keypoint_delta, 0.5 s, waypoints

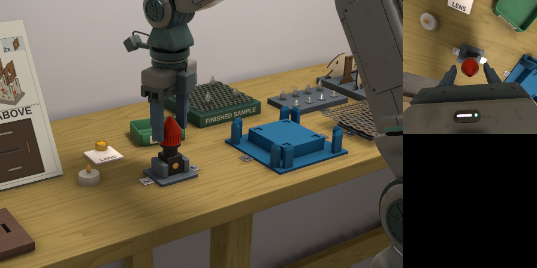R -51 479 1126, 0 100 0, 53 0 85, 64. Camera 576, 1 40 92, 100 -1 0

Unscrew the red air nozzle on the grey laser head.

R501511499520499535478499467
